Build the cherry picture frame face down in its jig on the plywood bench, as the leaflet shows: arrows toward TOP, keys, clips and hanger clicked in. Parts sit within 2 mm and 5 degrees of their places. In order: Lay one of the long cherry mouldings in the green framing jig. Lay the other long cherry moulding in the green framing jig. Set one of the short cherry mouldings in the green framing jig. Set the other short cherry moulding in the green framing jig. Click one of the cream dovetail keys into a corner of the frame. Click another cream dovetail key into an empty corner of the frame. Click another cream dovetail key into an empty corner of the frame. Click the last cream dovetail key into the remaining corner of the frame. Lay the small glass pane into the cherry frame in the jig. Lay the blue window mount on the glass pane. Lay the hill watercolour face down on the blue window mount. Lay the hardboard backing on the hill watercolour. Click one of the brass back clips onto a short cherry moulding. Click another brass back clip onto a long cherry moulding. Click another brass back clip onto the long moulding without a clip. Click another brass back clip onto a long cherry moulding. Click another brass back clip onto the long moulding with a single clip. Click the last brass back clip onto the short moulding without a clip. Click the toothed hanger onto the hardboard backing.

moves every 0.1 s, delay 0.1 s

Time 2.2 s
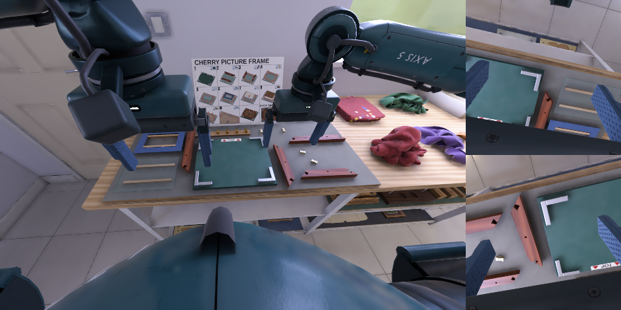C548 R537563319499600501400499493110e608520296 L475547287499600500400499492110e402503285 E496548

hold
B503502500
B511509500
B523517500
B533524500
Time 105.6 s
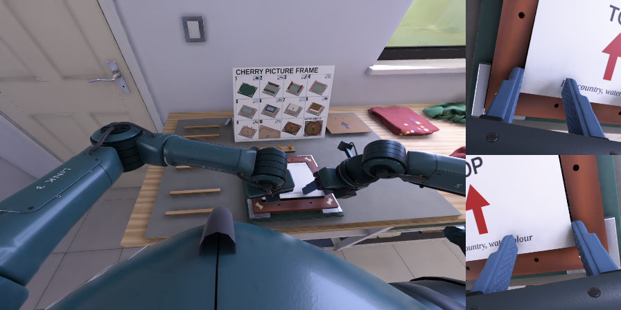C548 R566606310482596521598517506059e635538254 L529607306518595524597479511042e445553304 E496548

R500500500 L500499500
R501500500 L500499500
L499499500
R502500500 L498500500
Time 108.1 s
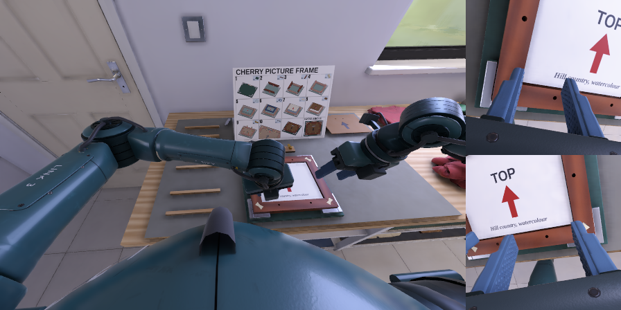C548 R567584310480596521598519507058e636534250 L527602306520595525597477510041e443551304 E496548

hold
hold
hold
B500498500
B500496500
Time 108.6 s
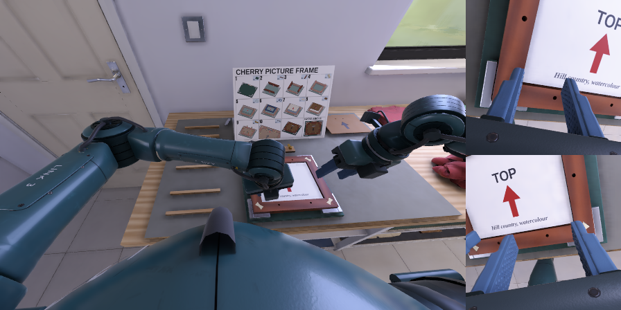C548 R567584310480596521598519507058e636534250 L527602306520595525597477510041e443551304 E496548

B500493500
B500491500
B500488500
B500485500
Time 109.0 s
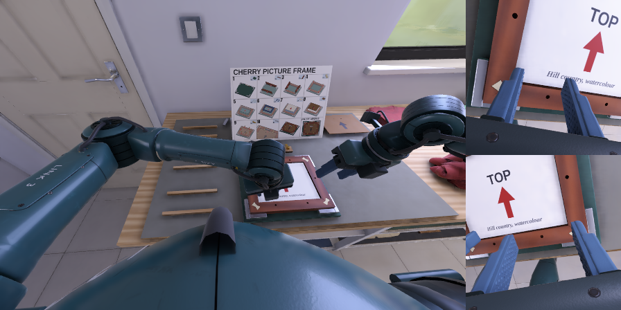C548 R567584310480596521598519507058e635534250 L527602306520595525597477510041e442551304 E496548

B500483500
B500481500
B500478500
B500475500
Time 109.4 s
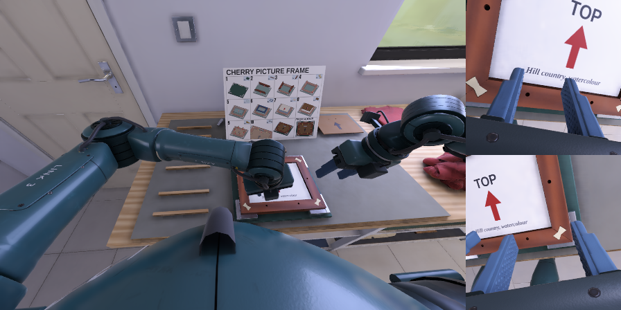C548 R567584310480596521598519507058e636534250 L527602306520595525597477510041e443551304 E496548

B500473500
B500472500
B500470500
B500468500
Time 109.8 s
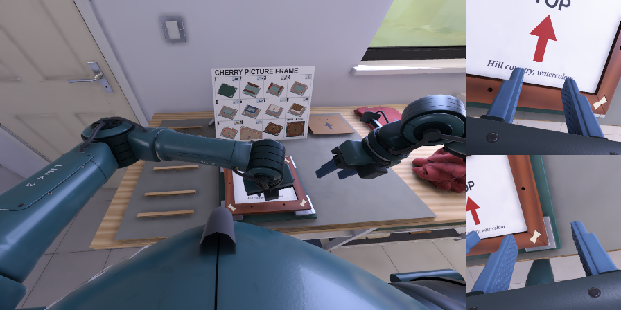C548 R567584310480596521598519507058e634534250 L527602306520595525597477510041e441551304 E496548

B500466500
B500465500
B500464500
B500462500
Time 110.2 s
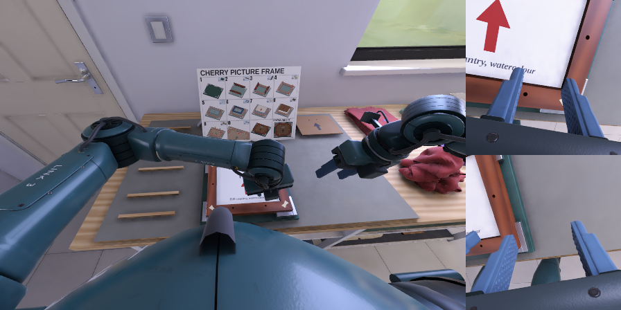C548 R567584310480596521598519507058e634534250 L527602306520595525597477510041e441551304 E496548

B500462500
B500461500
B500460500
B500460500
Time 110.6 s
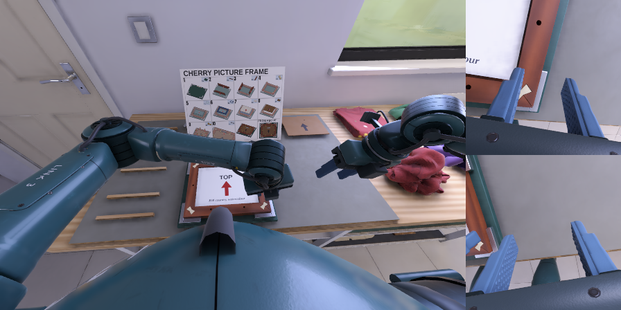C548 R567584310480596521598519507058e634534250 L527602306520595525597477510041e441550304 E496548

B500460499
B499459499
B499459500
B500460500
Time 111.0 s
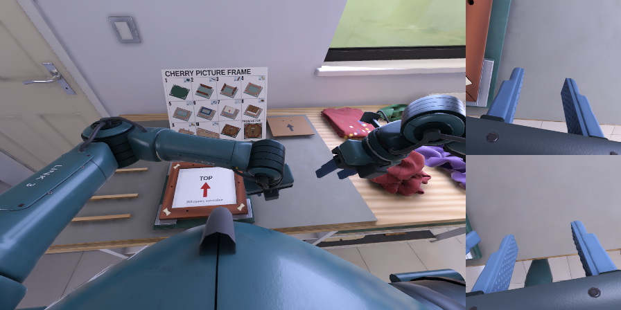C548 R567584310480596521598519507058e634534250 L527602306520595525597477510041e441550304 E496548

B500461500
B500462500
B500463500
B500464500
